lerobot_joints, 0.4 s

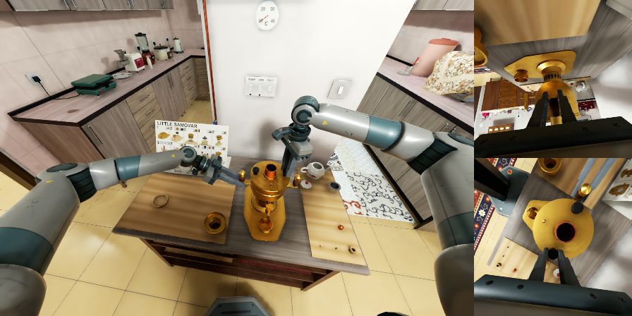R joints 81 44 -78 110 -94 98 144, 570 -222 1042, 0 0 -100, 98 20 0, 25. L joints 70 33 -92 89 -50 40 -72, 593 -40 952, -12 -85 -51, 99 -14 0, 24. Torso joints 790. Camera 140 -4 1521, 73 -3 -68, -4 -100 0
{"right_j1.pos": 81.0, "right_j2.pos": 43.8, "right_j3.pos": -77.9, "right_j4.pos": 110.4, "right_j5.pos": -94.0, "right_j6.pos": 97.6, "right_j7.pos": 144.2, "right_grip.pos": 20, "left_j1.pos": 69.7, "left_j2.pos": 32.6, "left_j3.pos": -92.2, "left_j4.pos": 89.2, "left_j5.pos": -50.0, "left_j6.pos": 39.9, "left_j7.pos": -72.5, "left_grip.pos": 19, "t1.pos": 790.3}

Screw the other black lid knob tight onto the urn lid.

{"right_j1.pos": 80.7, "right_j2.pos": 43.8, "right_j3.pos": -77.5, "right_j4.pos": 110.5, "right_j5.pos": -94.1, "right_j6.pos": 97.7, "right_j7.pos": 164.4, "right_grip.pos": 31, "left_j1.pos": 69.7, "left_j2.pos": 32.6, "left_j3.pos": -92.2, "left_j4.pos": 89.2, "left_j5.pos": -50.0, "left_j6.pos": 39.9, "left_j7.pos": -72.5, "left_grip.pos": 0, "t1.pos": 790.3}
